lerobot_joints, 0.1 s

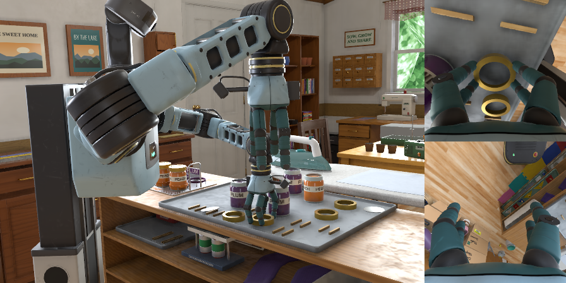R joints 130 76 -98 114 -68 113 132, 368 -331 315, 0 0 -100, 0 100 0, 112, tips 19 -66 131, 19 66 131, -19 66 131, -19 -66 131. L joints 70 57 -86 117 75 -83 115, 405 198 30, 0 0 -100, -59 -81 0, 54, tips 19 34 130, 19 -37 131, -19 -37 131, -19 35 131. Torso joints 701. Base. Camera 284 -1063 445, -2 99 -14, 100 1 -4
{"right_j1.pos": 129.6, "right_j2.pos": 76.2, "right_j3.pos": -97.9, "right_j4.pos": 114.3, "right_j5.pos": -67.8, "right_j6.pos": 113.4, "right_j7.pos": 132.1, "right_grip.pos": 100, "right_thumb_x.pos": 18.6, "right_thumb_y.pos": -65.9, "right_thumb_z.pos": 131.1, "right_index_x.pos": 18.6, "right_index_y.pos": 65.8, "right_index_z.pos": 131.2, "right_middle_x.pos": -18.6, "right_middle_y.pos": 65.7, "right_middle_z.pos": 131.2, "right_ring_x.pos": -18.6, "right_ring_y.pos": -65.7, "right_ring_z.pos": 131.2, "left_j1.pos": 70.4, "left_j2.pos": 56.8, "left_j3.pos": -86.4, "left_j4.pos": 117.5, "left_j5.pos": 74.6, "left_j6.pos": -83.4, "left_j7.pos": 115.4, "left_grip.pos": 49, "left_thumb_x.pos": 19.3, "left_thumb_y.pos": 34.1, "left_thumb_z.pos": 130.1, "left_index_x.pos": 18.6, "left_index_y.pos": -36.5, "left_index_z.pos": 130.8, "left_middle_x.pos": -18.6, "left_middle_y.pos": -36.9, "left_middle_z.pos": 130.9, "left_ring_x.pos": -18.6, "left_ring_y.pos": 34.8, "left_ring_z.pos": 130.9, "t1.pos": 700.7, "forward.pos": 0.0, "left.pos": 0.0, "turn_left.pos": 0.0}

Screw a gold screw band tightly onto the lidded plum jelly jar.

{"right_j1.pos": 129.6, "right_j2.pos": 76.2, "right_j3.pos": -97.9, "right_j4.pos": 114.4, "right_j5.pos": -67.8, "right_j6.pos": 113.4, "right_j7.pos": 132.1, "right_grip.pos": 100, "right_thumb_x.pos": 18.6, "right_thumb_y.pos": -65.8, "right_thumb_z.pos": 131.2, "right_index_x.pos": 18.6, "right_index_y.pos": 65.7, "right_index_z.pos": 131.2, "right_middle_x.pos": -18.6, "right_middle_y.pos": 65.7, "right_middle_z.pos": 131.2, "right_ring_x.pos": -18.6, "right_ring_y.pos": -65.7, "right_ring_z.pos": 131.2, "left_j1.pos": 74.3, "left_j2.pos": 58.0, "left_j3.pos": -82.0, "left_j4.pos": 120.0, "left_j5.pos": 80.2, "left_j6.pos": -89.3, "left_j7.pos": 125.7, "left_grip.pos": 36, "left_thumb_x.pos": 18.2, "left_thumb_y.pos": 8.1, "left_thumb_z.pos": 123.1, "left_index_x.pos": 18.6, "left_index_y.pos": 5.5, "left_index_z.pos": 116.0, "left_middle_x.pos": -18.6, "left_middle_y.pos": 5.8, "left_middle_z.pos": 116.1, "left_ring_x.pos": -18.6, "left_ring_y.pos": -6.6, "left_ring_z.pos": 116.0, "t1.pos": 700.9, "forward.pos": 0.0, "left.pos": -0.1, "turn_left.pos": 0.0}
